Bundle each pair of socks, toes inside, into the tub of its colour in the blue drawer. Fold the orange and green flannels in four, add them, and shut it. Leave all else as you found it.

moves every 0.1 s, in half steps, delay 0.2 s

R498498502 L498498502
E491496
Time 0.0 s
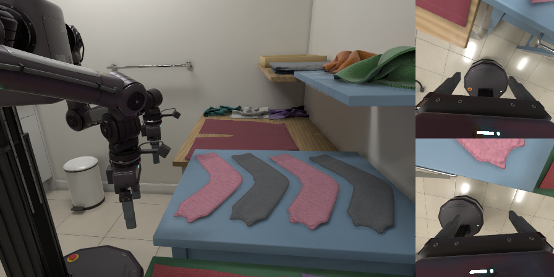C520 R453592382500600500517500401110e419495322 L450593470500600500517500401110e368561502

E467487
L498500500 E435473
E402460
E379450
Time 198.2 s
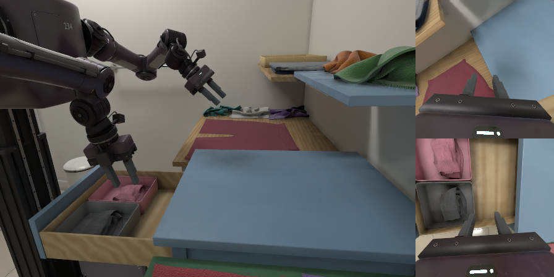C520 R446582399521597513598480491044e428493319 L513542475572569488447542427036e430517548

R542486482500496486500 L530460454520522485500
R544486482500494484500 L532460453520522485500
R546486482499490480500 L533456449522522483500
R551486477500490474500 L535452443522522483500
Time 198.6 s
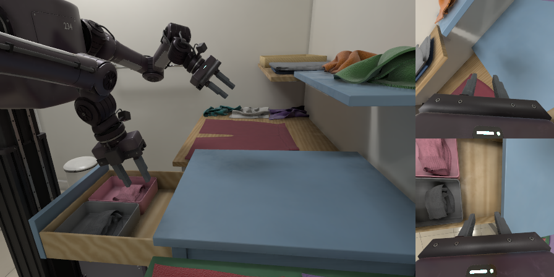C520 R455579395529595514596472494044e423491315 L521533465577562485442560445036e439518541

R553486473500490474500 L536450439522522485500
R553486473500490474500 L538450436522522485500
R555486472500488474500e452498476 L540450436520522483500
R557488472500488474500e455500482 L540450438520522483500
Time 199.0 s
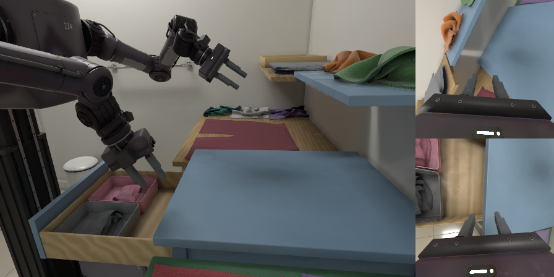C520 R467576389544588517589455502044e414491310 L529523452581555482442575467036e449517531

R555486472500490472500e458502486 L540454438520522485500e532482457
R551486473500490472500 L540458436520522485500
R549486475500488474500 L540464438522522483500
R547486475500488474500 L541468442522522483500
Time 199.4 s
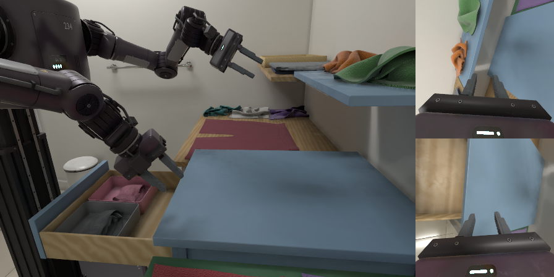C520 R480573383559578521578438509044e404491306 L539514438584549476447584489036e457513522

R541486478500490474500 L539478448518520485500
R536488483500490474500 L538486452514518486500
R532488485501490478500 L534494457509510491500
R526488486500492482500 L533500461
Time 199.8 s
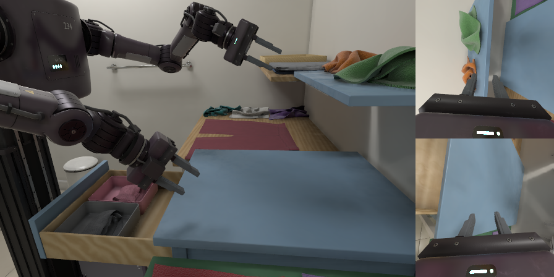C520 R490571377572565526563424515044e397492304 L548508425585544470458590511036e463506515

R523490489500494482500 L534504465
R519492491500494484500 L530506470
R513492494500496488500 L519504479
R508492499501498492500 L511504490
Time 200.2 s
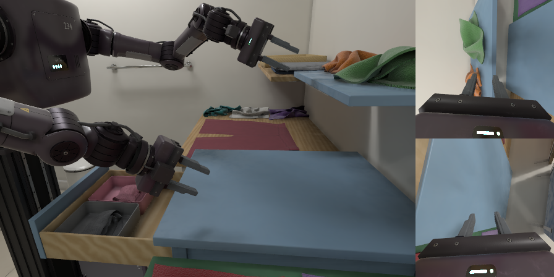C520 R496569374578554531551416518044e396493304 L557508416585542469460591515036e466503507

R502496502 L504500499
hold
hold
hold
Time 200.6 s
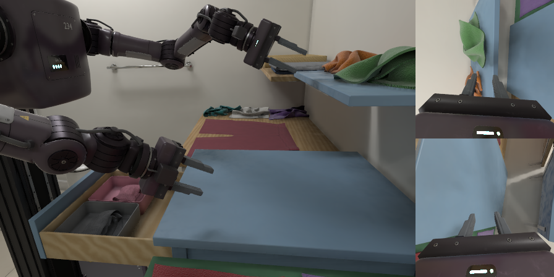C520 R498568373580550532546413518044e396494304 L559509413585542469461591514036e467502504

hold
L498500502
hold
R499496504
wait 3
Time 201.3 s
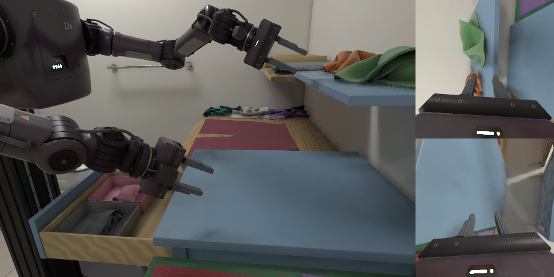C520 R498568374580550532547413518044e396494304 L559509413585542469461591514036e467503504

B503500500
B511500500
B520500500
B523500500
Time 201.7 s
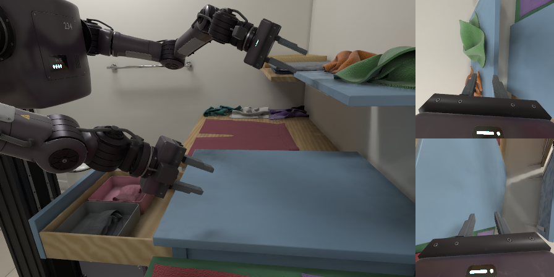C520 R499567374580550532546413518044e396494304 L560509413585542469461591514036e468503504

B517500500
hold
hold
R484490504
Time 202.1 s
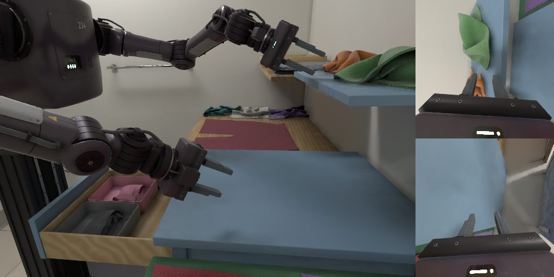C520 R509569372580551532547414518044e405494303 L570511412585543469460590514036e476502502

hold
hold
hold
R500500502500498500500
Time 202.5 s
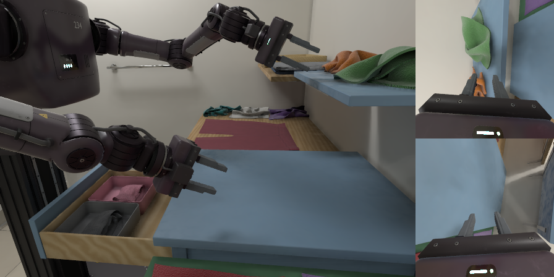C520 R506567373581550532546413518044e404494303 L567509412586542469461591514036e476503503

hold
L492494503
hold
L500498502502500500526
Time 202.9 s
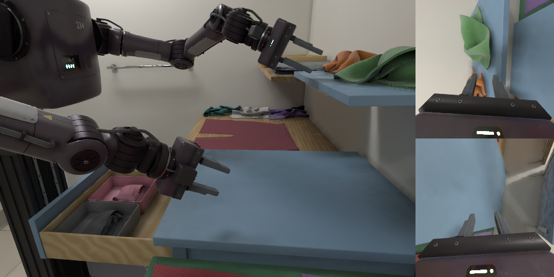C520 R507568373580550533546413519044e404494303 L568509412585542469461591514036e476503502

L500498502504504499500
L498494502510508499500
L498490502518510500500
L500486502524514499500
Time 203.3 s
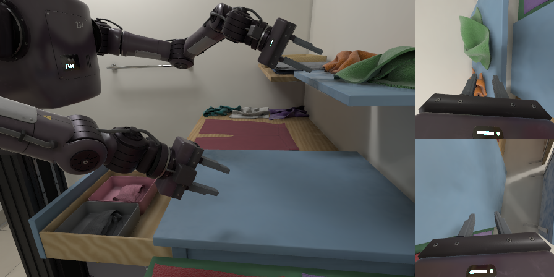C520 R507568373580550533546413519044e404494303 L568509412585543469461590518036e476502502

L500488500526516498500
L500490500526516498500
L500492500526516498500
L502492500526516496500
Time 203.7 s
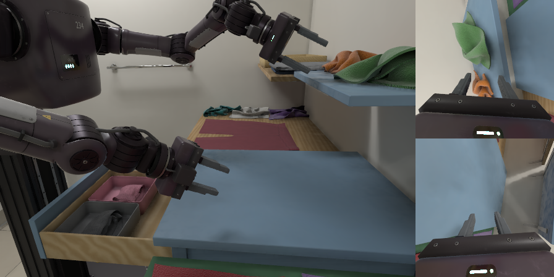C520 R507568373580550533546413519044e404494303 L569507411582548468465586538062e477497501

L502492498526518496500
L502494500526516498500
L504494499526516498500
L504494497528516498500
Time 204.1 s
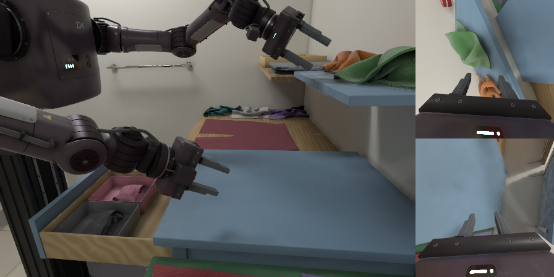C520 R507568373580550533546413519044e404494303 L570506411579552468473577559062e478492498

L504496497528516498500
R498498502 L504496499526516498500
L504498499526516498500
L504498499526516498500
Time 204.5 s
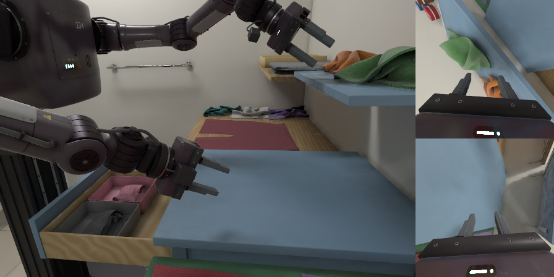C520 R507568373580550533546413519044e404494303 L571505410576558470483562576062e479486494

L504498497526518498500
L504500499526516496500
L504500497526516496500
L506502497528516498500
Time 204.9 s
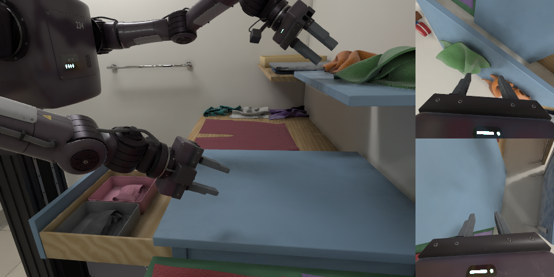C520 R507568373580550533546413519044e404494303 L573505409573563472494546589062e479480488

L508504497528516498500
L507504495526516498500
L507506495526516498500
L507508495526516498500
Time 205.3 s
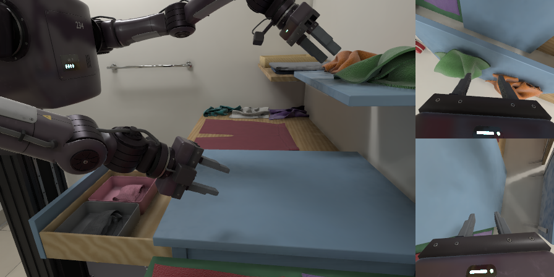C520 R507568373580550533546413519044e404494303 L575506407571567477506526596062e478475481

L510508497526516496500
L508506497522514497500
L504504499516510498500
L498500502508506499500
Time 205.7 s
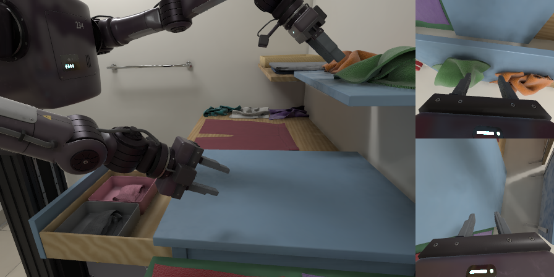C520 R507568373580550533546413519044e404494303 L578508406569570483519506598062e476472470

L497500505
L495500505500500500500
L494500503
hold
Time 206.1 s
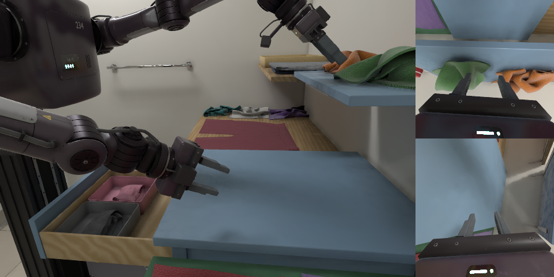C520 R507568373580550533546413519044e404494303 L579509405569571484523500597062e475471465

hold
hold
hold
L493500509
hold
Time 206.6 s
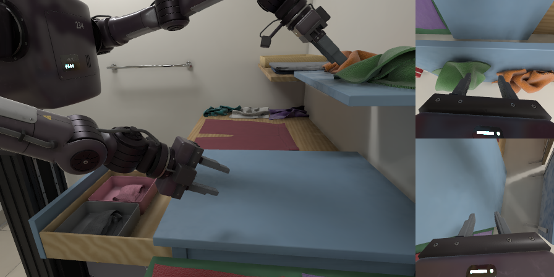C520 R507568373580550533546413519044e404494303 L578509405569571484523500597062e474471465

hold
hold
hold
L496500503500500500485
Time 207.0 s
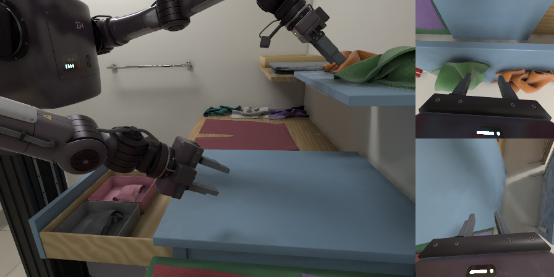C520 R507568373580550533546413519044e404494303 L578509406569571484522500597062e475471466

L498504502
L500508500
L502512502
L502514500
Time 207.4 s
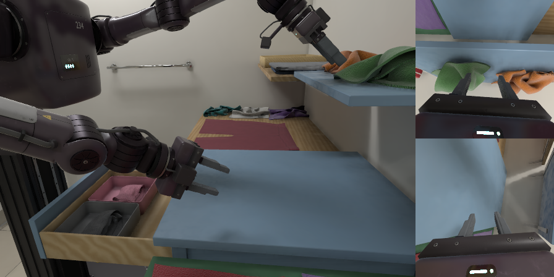C520 R507568373580550533546413519044e404494303 L579510405569571484522500597059e474471465

L502514500
L500514502
L496514503
L497514505
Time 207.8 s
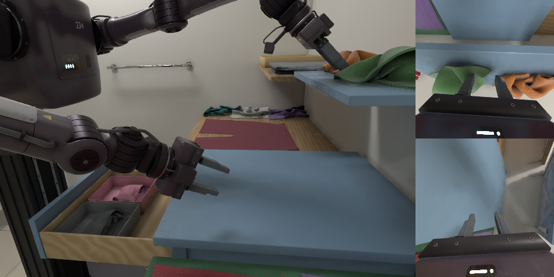C520 R507568373580550533546413519044e404494303 L581513404569571484522500597047e473473461

L497512505
L497510505
L495510505
L493508505
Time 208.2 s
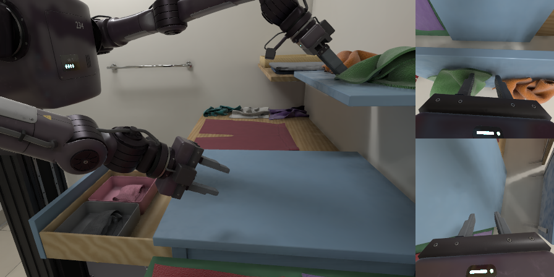C520 R507568373580550533546413519044e404494303 L581516404569571484522500597047e473474460

L493510505
hold
hold
L495508507496500503493
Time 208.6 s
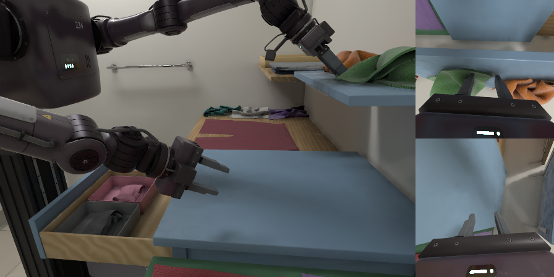C520 R507567373580550533546413519044e404494303 L581516404569570484522501597047e473475460

L493506507492500503500
L493504509494500501500
hold
L495504511500500502493
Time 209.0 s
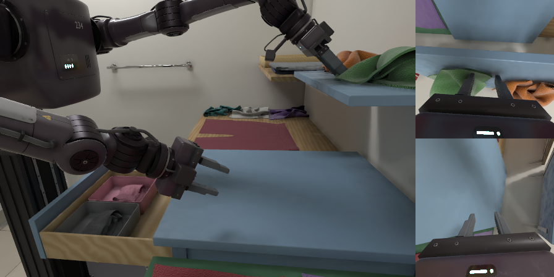C520 R507568373580550533546413519044e404494303 L581517404569570481522505597041e475475463

hold
L495504509500500500493
L495504511
L495504511500500502493
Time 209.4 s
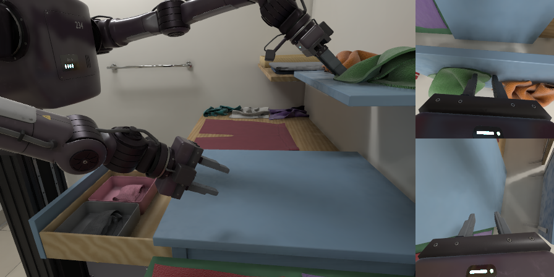C520 R507567373580550533546413519044e404494303 L581516404569570480523506597027e475475465

hold
L495504507502500500493
hold
L495504509500498502495
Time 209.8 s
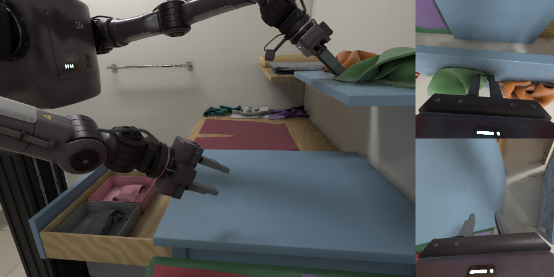C520 R507567373580550533546413519044e404494303 L581516405568570480523506597014e476476466

hold
L495504507500500500497
hold
hold
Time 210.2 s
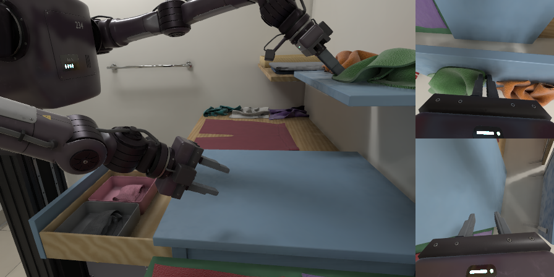C520 R507568373580550533546413519044e404494303 L581516405569570480522506597005e476475466

L495506505502500502500
L495506505502500502497
L495502505
L495498507
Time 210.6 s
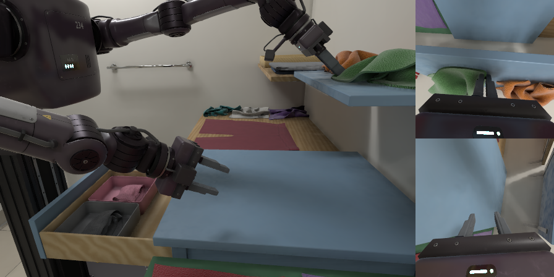C520 R507567373580550533546413519044e404494303 L581516405569570480523505597004e476476467

L493490507
L489478506
L482472504
L478470505
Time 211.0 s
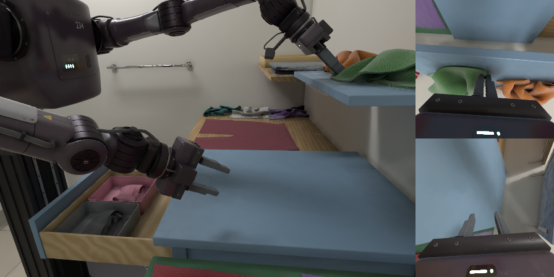C520 R507568373580550533546413519044e404494303 L581515405568570480523505597004e475475466

L478470505
L476472505
L473474506494494503500
L471474506487484508500
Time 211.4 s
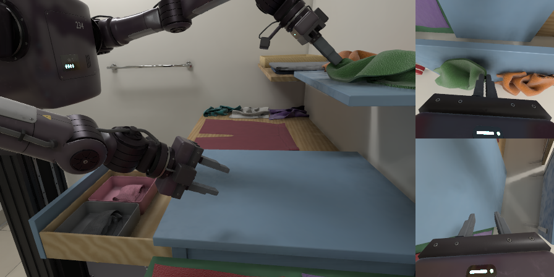C520 R507567373580550533546413519044e404494303 L578509405568570480523505597004e476472469

L463474507483478510500
L454474504483476510500
L450474507481476511500
L449476509482476513500
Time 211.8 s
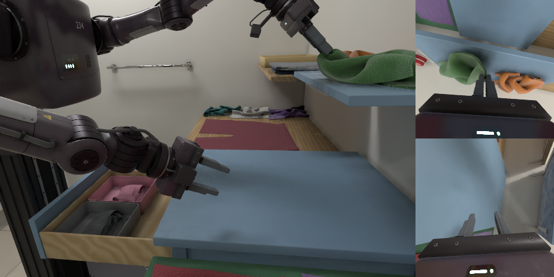C520 R507568373580550533546413519044e404494303 L571503406567572482510516598004e476470473

L449480511482476513500
L449484511482476513500
L451488513481474511500e500492512
L451490513481474511500e496480517
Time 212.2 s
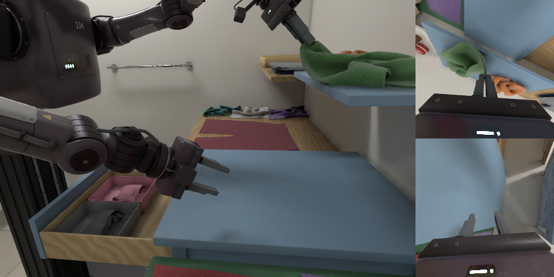C520 R507568373580550533546413519044e404494303 L560498407564575483490529595004e477469477

L452490515482476513500e493464519
L454492516482476513500e487456526
L454494518480474513500e488460528
L452494521480474513500e490470528
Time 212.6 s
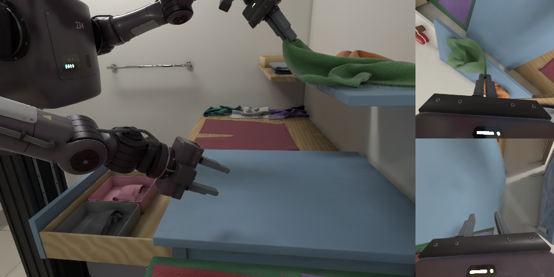C520 R507568373580550533546413519044e404494303 L550496410560578484471541586004e476465482

L452494521482476513500e488472528
L455496522482476513500e488472528
L455496522481476511500e488478532
L453498525481474511500e488482532
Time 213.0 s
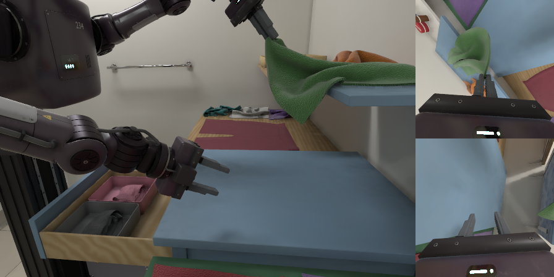C520 R507568373580550533546413519044e404494303 L540495413556581483451549572004e473457489

L455498524482474513500e488484530
L457498524482476513500e488486530
L457498524483478510500e486486532
L457498526485482508500e485486534
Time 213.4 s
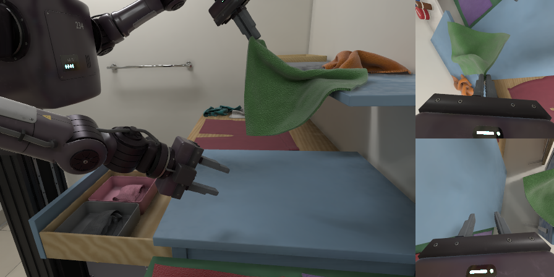C520 R507567373580550533546413519044e404494303 L531495418553583482435553554004e471452497

L457500526487484508500e485486534
L457500526489484508500e482484533
L457502528489486508500e480486533
L457502528487486508500e477488537
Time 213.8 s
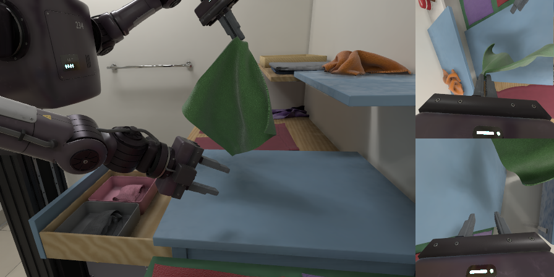C520 R507567373580550533546413519044e404494303 L521495423551584480425554539004e467448506

L460504530487484508500e477488537
L460504532489484508500e475488536
L460504532489486508500e475490536
L462504529489486508500e473492536
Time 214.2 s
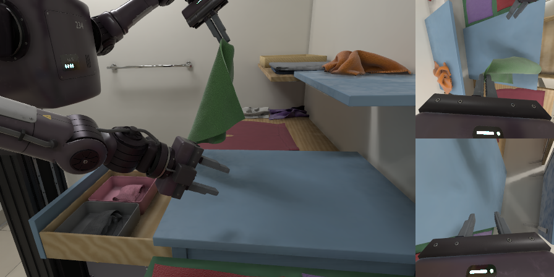C520 R507567373580550533546413519044e404494303 L513496429549585478419553525004e462445514

L469504524491488507500e477492527
L480504517495492505500e484496518
L489500510496496503500e491498509
hold
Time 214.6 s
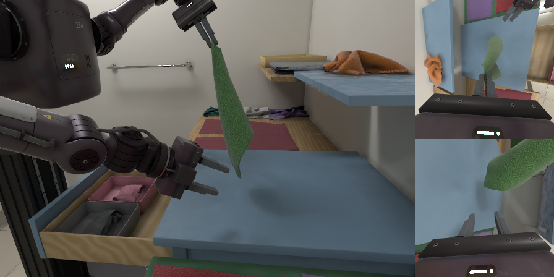C520 R507567373580550533546413519044e404494303 L506497435547585476415550514004e455443522

hold
hold
hold
hold
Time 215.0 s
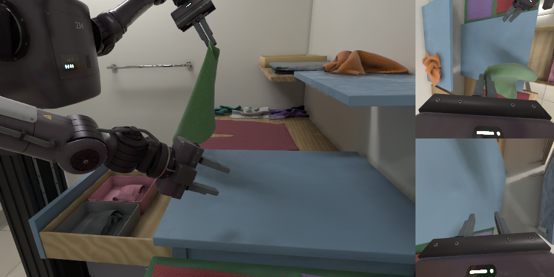C520 R507568373580550533546413519044e404494303 L505497435546585476414550512004e454442523

L500498500
hold
L498500500
hold
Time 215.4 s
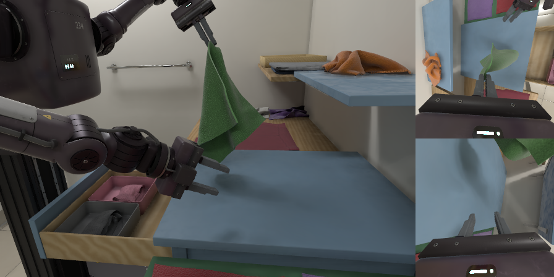C520 R507567373580550533546413519044e404494303 L505497435546585476414550512004e454442523

hold
hold
hold
hold
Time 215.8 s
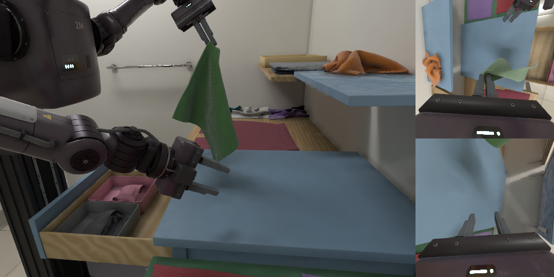C520 R507568373580550533546413519044e404494303 L505498435546585476414550512004e454442523

hold
hold
hold
hold
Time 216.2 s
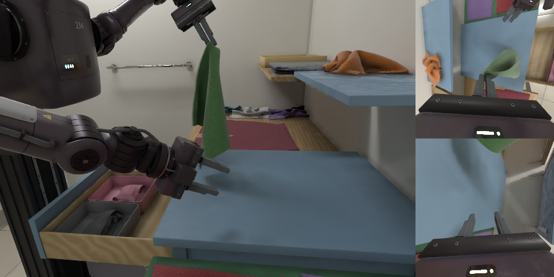C520 R507568373580550533546413519044e404494303 L505498435546585476414550512004e454442523

hold
hold
hold
hold
